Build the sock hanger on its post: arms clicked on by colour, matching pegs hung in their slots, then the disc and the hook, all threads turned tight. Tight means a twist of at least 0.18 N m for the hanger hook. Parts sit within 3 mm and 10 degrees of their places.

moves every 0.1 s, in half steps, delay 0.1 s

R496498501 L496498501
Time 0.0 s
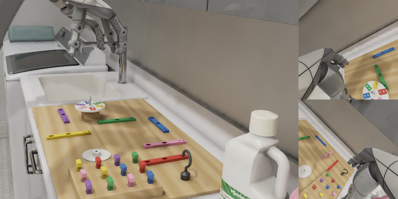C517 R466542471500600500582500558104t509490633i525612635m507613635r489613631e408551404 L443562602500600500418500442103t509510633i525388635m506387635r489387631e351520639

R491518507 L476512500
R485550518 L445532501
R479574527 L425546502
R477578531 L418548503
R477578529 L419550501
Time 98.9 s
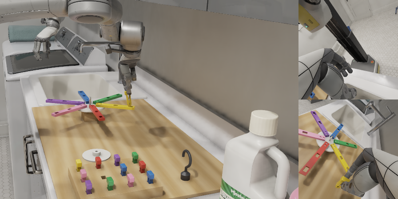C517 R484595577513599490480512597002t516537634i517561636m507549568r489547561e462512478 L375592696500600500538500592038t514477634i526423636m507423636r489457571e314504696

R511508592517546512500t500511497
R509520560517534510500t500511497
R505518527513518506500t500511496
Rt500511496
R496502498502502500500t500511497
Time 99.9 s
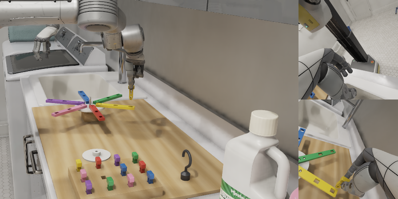C517 R487597599500600500516500599002t516537634i517561636m507549568r489547561e465519492 L375592696500600500538500592038t514477634i526423636m507423636r489457571e314504696

R499498494t500511497
Rt500511497
Rt500511497
Rt500511496
Rt500511496
R499504494502500498500t500511497
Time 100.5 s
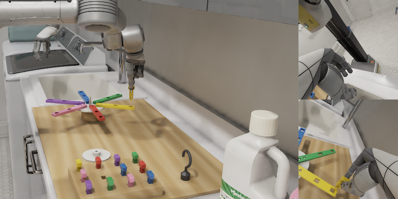C517 R487597599500600500516500599002t516537634i517561636m507549568r489547561e465519491 L375592696500600500538500592038t514477634i526423636m507423636r489457571e314504696

R498512486504504499500t500511497
R496520483504504499500t500511497
R498522488t500511497
R497518496t500511497
R498508500t500511497
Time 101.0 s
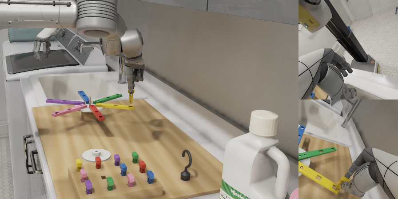C517 R486601597501600502518498598002t516537634i517561636m507549568r489547561e465523488 L375592696500600500538500592038t514477634i526423636m507423636r489457571e314504696

R498506498t500511497
R499508496t500511497e501502510
R499510496t500511497
R499510496t500511497
R499510496t500511497
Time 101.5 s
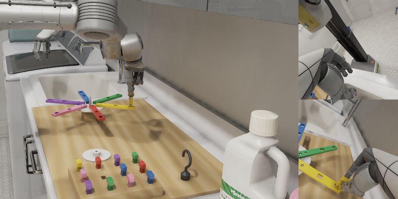C517 R486604597501600502518498598002t516537634i517561636m507549568r489547561e465524489 L375592696500600500538500592038t514477634i526423636m507423636r489457571e314504696

Rt500511496
Rt500511496
Rt500511497i502489496
Rt500511497
Rt500511497
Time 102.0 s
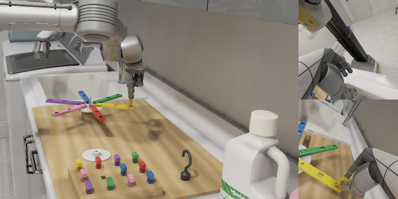C517 R487605597501600502518498598002t516537634i517561636m507549568r489547561e465525489 L375592696500600500538500592038t514477634i526423636m507423636r489457571e314504696

Rt500511496
R498496498t500511496
Rt500511497
Rt500511497
Rt500511497
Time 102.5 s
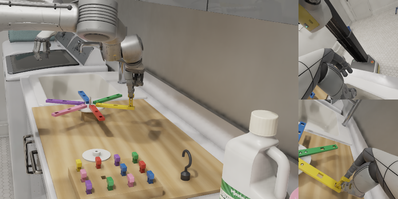C517 R487605597501600502518498598002t516536634i518560636m507549568r489547561e465525489 L375592696500600500538500592038t514477634i526423636m507423636r489457571e314504696

Rt500512496
R497504496t500512496
R497528496t500511497
R497550496t500511497
R498544498t500511497
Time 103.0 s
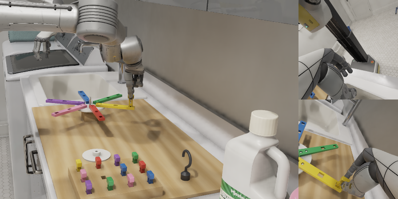C517 R486607597501600502518498598002t516537634i518561636m507549568r489547561e465526489 L375592696500600500538500592038t514477634i526423636m507423636r489457571e314504696

R500524498t500511497
Rt500511497
R497500496t500511496
Rt500511496
Rt500511497
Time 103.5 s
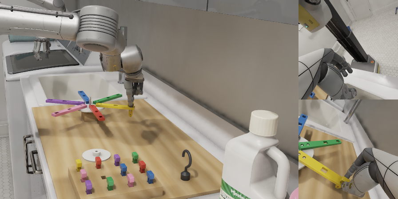C517 R486614597501600502518498598002t516536634i518561636m507549568r489547561e465531490 L375592696500600500538500592038t514477634i526423636m507423636r489457571e314504696

Rt499509498i501492497
R498500498t500503499i501497499
Rt500500499i500501500
Rt500499500
Ri500501500
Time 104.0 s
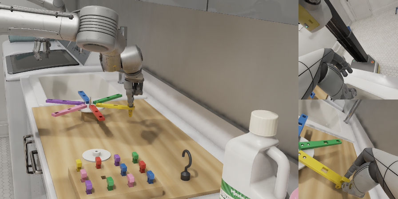C517 R486614597501600502518498598004t516535634i518562636m507549568r489547561e465532490 L375592696500600500538500592038t514477634i526423636m507423636r489457571e314504696

Rt500499500i500501500
R499494496t500497500i500503500
R499466492500494500500t499494500i499508500m500499503r500499503
R499438480500484500500t499491500i499512500m500498505r500499506
R500438439500468500500m500499508r500499506
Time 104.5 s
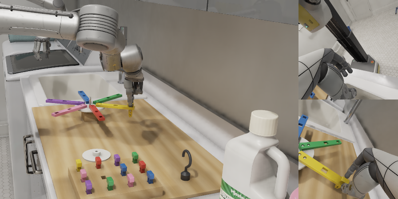C517 R486612597501600502516498599009t515531634i517566636m507548569r489546561e465529490 L375592696500600500538500592038t514477634i526423636m507423636r489457571e314504696

R501458397500452500500t499497500m500500505r500499506
R502480373500444500500m500500503r500498504
R501498365500440500500m500500502r500498503
R501508363500440502500t500501500m500500502r500499502e483540427
R503510363498440502500m500500502e485532442
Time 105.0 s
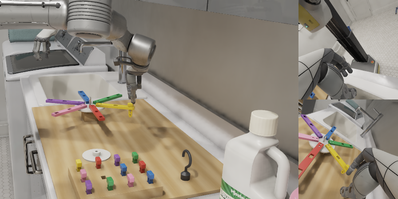C517 R487603572502600503475498597020t514525634i517575636m507547576r489544570e462523471 L375592696500600500538500592038t514477634i526423636m507423636r489457571e314504696

R503510365498440502500m500500502e486522454
R501510365498440502500m500500502e485518462
R501508363498440500500e484514466
R503510361496440500500e488512470
R503512361496440501500e491508479
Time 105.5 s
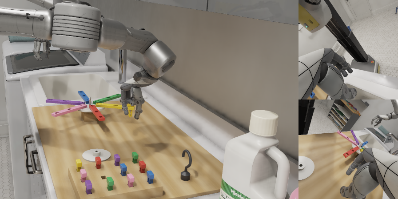C517 R488605537501600504429498570019t515526634i517575636m507547579r489543571e456527456 L375592696500600500538500592038t514477634i526423636m507423636r489457571e314504696

R503510363496440501500e493502479
R501512363496440501500e490502481
R503510363496440500500e489500478
R503510363496442500500e485500476
R501510361496440500500e483502472
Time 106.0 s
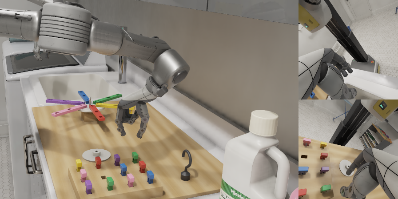C517 R489608501500600503403499523019t515526634i517575636m507547579r489543571e452527447 L375592696500600500538500592038t514477634i526423636m507423636r489457571e314504696

R501510363496440500500e483500472
R500512369496444500500e478498469
R501520395496452500500e483504478
R499530427496462500500e493514489
R499522462496478498500m500500501e499512496
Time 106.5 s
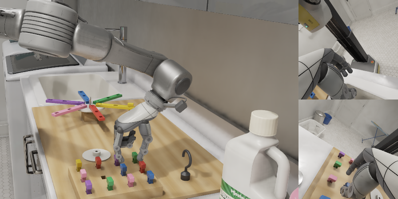C517 R490612468500600502404500473019t515526634i517575636m507547579r489543571e446526438 L375592696500600500538500592038t514477634i526423636m507423636r489457571e314504696

R500510486e502506502
R499500496498498500500
hold
hold
hold
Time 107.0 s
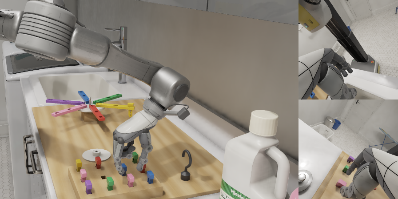C517 R490615463500600500407500464019t515526634i517575636m507546580r489543571e445527437 L375592696500600500538500592038t514477634i526423636m507423636r489457571e314504696

hold
R498500502
hold
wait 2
R498510500t500502500i499496499
R498522502500502498500t501504500i500494499
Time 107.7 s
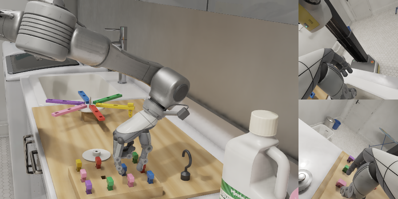C517 R490615464500600500407500464019t515526634i517575636m507546580r489543571e445527438 L375592696500600500538500592038t514477634i526423636m507423636r489457571e314504696

R498524502i500495500
R498518500t501504500i500497500
R496512498i500497500
Rt500503500i500496500
R498500500t500503500i500496500
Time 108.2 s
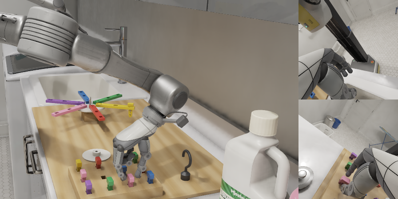C517 R490620464500600500406501465011t515531634i517569635m507546580r489543571e446530438 L375592696500600500538500592038t514477634i526423636m507423636r489457571e314504696

Rt500503500i500496500
Rt500503500i500496500
Rt501503500i501496500
Rt501503500i501495500
R496496500t500501500i500499500
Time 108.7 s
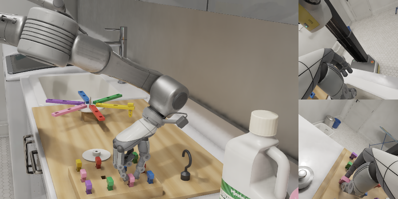C517 R490620464501600500406501465003t516535634i517563636m507547580r489543571e446530438 L375592696500600500538500592038t514477634i526423636m507423636r489457571e314504696

R496486500t500503499i500496499m500500499
R498472500t501508498i501492497m500500497r500500497
R498446500500504500500t501511497i502489496m500500496
R491424507500508500500t501511497r500500497
R471416537500516500500t501511497m500500497r500500497
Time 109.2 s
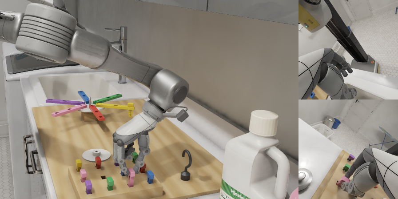C517 R490615464501600500406501466001t516536634i517561635m507547578r489543569e445527437 L375592696500600500538500592038t514477634i526423636m507423636r489457571e314504696

R451424568500524502500t501511497m500500497r500500497e494460497
R436448593500528502500t501511497m500500497r500500497e500468504
R428474606502530502500t501511497m500500497r500501497
R426488612502530502500
R424492611502530502500t501511497m500500497r500501497
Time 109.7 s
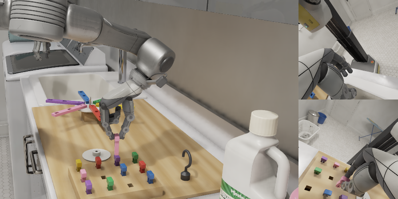C517 R478599483501600499401501486001t516537634i518561635m507547573r489544564e443518435 L375592696500600500538500592038t514477634i526423636m507423636r489457571e314504696

R422494611502530502500
R422494611504528502500t501511497m500500497r500501498e519504525
R424494611504528500500e524502533
R424494611502530500500t501511497m500501498r500502499e524506533
R423492613502530502500e527508540
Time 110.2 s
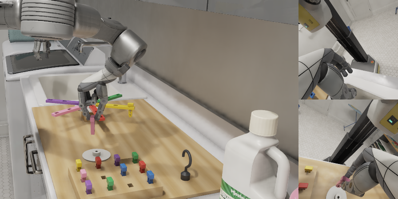C517 R458597512501600499401501512001t516537634i518562635m507547569r489545561e447518440 L375592696500600500538500592038t514477634i526423636m507423636r489457571e314504696

R422492611504530502500
R422494611504530500500
R424494611504530500500
R424492611504528500500e535512571
R422492611504528500500e535506577
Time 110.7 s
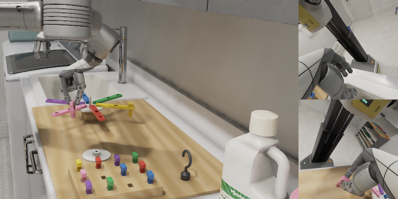C517 R438595542501600498408502538001t516537634i518562635m507548568r489547560e455521453 L375592696500600500538500592038t514477634i526423636m507423636r489457571e314505696

R422494611504530500500e532512583
R426498606504528502500e529514590
R441510583504524502500e521524573
R459518557504518500500e514526552
R477518525504510500500e507524525
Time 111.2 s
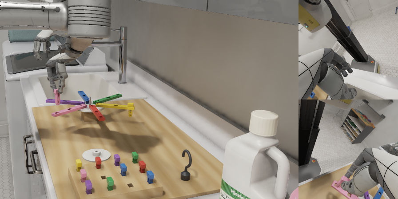C517 R420595569500600498419501559001t516537634i518562635m507548568r489547560e463523475 L375592697500600500538500592038t514477634i526423636m507423636r489457571e314504696

R491506507e503508510
hold
hold
R507508493502504498500
R512516487
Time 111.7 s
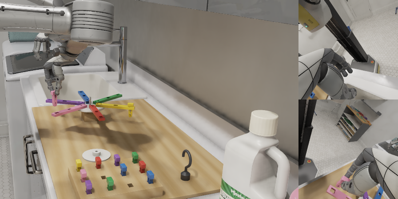C517 R417597573500600500422500563001t516537634i518562635m507548568r489547560e463526478 L375592696500600500538500592038t514477634i526423636m507423636r489457571e315504696

R510520487500504500500
R503518492
R498514498
R498508498
R498508498
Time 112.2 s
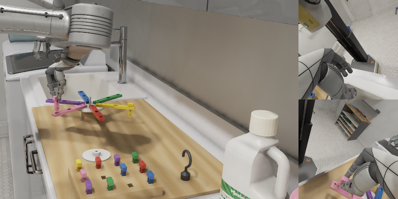C517 R419602571500600500424500565001t516537634i518562635m507548568r489547560e463529476 L375592696500600500538500592038t514477634i526423636m507423636r489457571e315504696

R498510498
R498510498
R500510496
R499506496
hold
